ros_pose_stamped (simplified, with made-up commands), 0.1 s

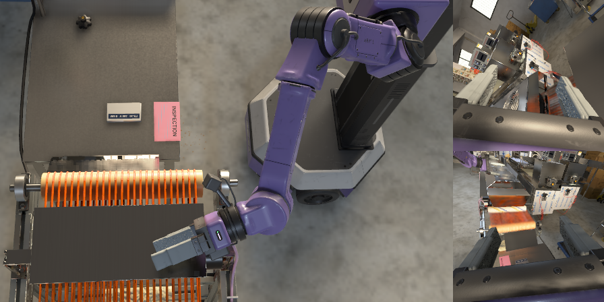R 541 -153 1194, 36 91 -18, 90 -29 33, 94. L 588 675 1131, 93 32 -18, -2 -44 -90, 94. Camera 586 917 2195, -11 -38 -92, -99 6 9
right_pose: {position: {x: 0.5412, y: -0.1534, z: 1.1936}, orientation: {x: -0.553, y: -0.531, z: -0.584, w: 0.266}}
right_gripper: {position: 0.0940}
left_pose: {position: {x: 0.5881, y: 0.6746, z: 1.1311}, orientation: {x: -0.704, y: 0.306, z: -0.475, w: 0.431}}
left_gripper: {position: 0.0940}

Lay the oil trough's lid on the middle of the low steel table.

right_pose: {position: {x: 0.5412, y: -0.1539, z: 1.1935}, orientation: {x: -0.553, y: -0.531, z: -0.584, w: 0.266}}
left_pose: {position: {x: 0.6033, y: 0.6457, z: 1.1100}, orientation: {x: -0.676, y: 0.455, z: -0.448, w: 0.366}}
